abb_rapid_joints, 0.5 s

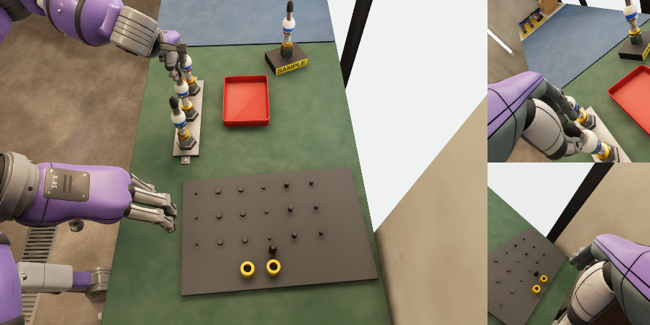R joints 135 30 -66 118 -96 110 -96, 417 -46 381, 0 0 -100, 100 0 0, 96, tips 15 -12 123, 21 106 124, 4 106 125, -13 107 122. L joints 140 66 -116 108 64 -98 112, 490 404 189, 1 -1 -100, -29 -96 0, 24, tips 15 -28 124, 24 -66 126, 6 -66 125, -10 -40 65. Torso joints 442. Base. Camera 558 -250 806, 6 51 -86, 98 -18 -4
T_ROB_R: MoveAbsJ [134.5,30.4,-65.7,118.2,-96.5,110.2,-96.5], vmax, fine, tool0;
T_ROB_R: g_MoveTo 96.0;
T_ROB_R: Set_thumb [14.9,-12.0,123.1];
T_ROB_R: Set_index [21.1,105.6,124.2];
T_ROB_R: Set_middle [4.0,106.3,125.3];
T_ROB_R: Set_ring [-12.5,106.7,121.6];
T_ROB_L: MoveAbsJ [139.9,66.3,-116.0,108.0,64.2,-98.0,111.8], vmax, fine, tool0;
T_ROB_L: g_MoveTo 23.6;
T_ROB_L: Set_thumb [15.2,-27.7,124.4];
T_ROB_L: Set_index [24.3,-66.3,125.6];
T_ROB_L: Set_middle [6.2,-66.3,125.4];
T_ROB_L: Set_ring [-9.7,-39.9,65.5];
Set_torso [441.7];
Set_base [0.0,0.0,0.0];

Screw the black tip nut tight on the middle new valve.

T_ROB_R: MoveAbsJ [134.4,30.4,-65.7,118.4,-96.5,110.2,-96.4], vmax, fine, tool0;
T_ROB_L: MoveAbsJ [135.6,49.2,-118.5,79.6,89.5,-113.9,153.1], vmax, fine, tool0;
T_ROB_L: g_MoveTo 23.8;
T_ROB_L: Set_thumb [15.2,-27.6,124.4];
T_ROB_L: Set_index [24.3,-66.4,125.6];
T_ROB_L: Set_middle [6.1,-67.0,124.8];
T_ROB_L: Set_ring [-9.5,-40.1,65.3];
